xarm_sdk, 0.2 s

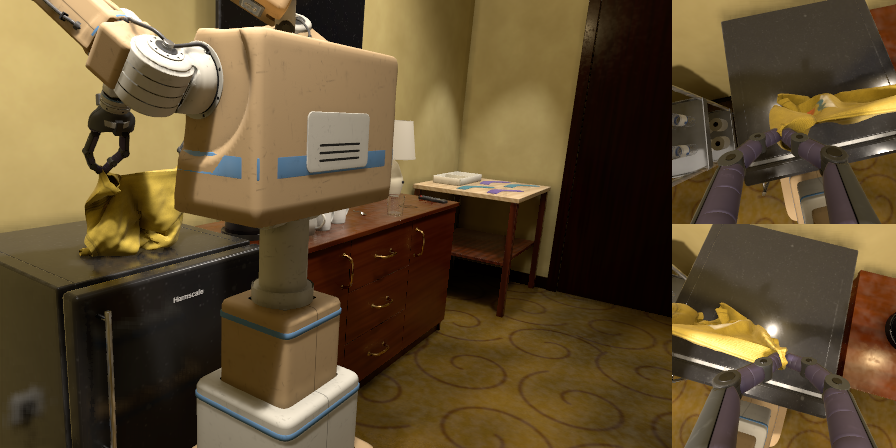R 426 -107 1071, 45 11 -88, 23 -97 0, 0, tips 0 -8 144, 0 7 144. L 416 127 1076, 46 -8 -88, -18 -98 0, 0, tips 0 4 145, 0 -10 147. Base. Camera -647 776 1232, 55 -81 -22, -82 -57 5
right.set_servo_cartesian([426.2, -107.2, 1071.0, -179.9, -27.8, 13.1])
right.set_gripper_position(0)
right.move_thumb(0.0, -8.2, 144.2)
right.move_index(0.0, 6.8, 144.4)
left.set_servo_cartesian([415.8, 127.4, 1076.0, -179.9, -27.9, -10.1])
left.set_gripper_position(0)
left.move_thumb(0.0, 4.0, 145.5)
left.move_index(0.0, -9.9, 147.0)
base.move(0.0, 0.0, 0.0)

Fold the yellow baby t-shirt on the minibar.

right.set_servo_cartesian([417.7, -107.1, 1093.0, -180.1, -26.0, 12.5])
right.move_thumb(0.0, 16.7, 129.0)
right.move_index(0.0, -28.1, 119.7)
left.set_servo_cartesian([408.5, 126.9, 1100.9, -180.2, -25.7, -9.5])
left.move_thumb(0.0, -8.8, 139.0)
left.move_index(0.0, 12.3, 135.8)
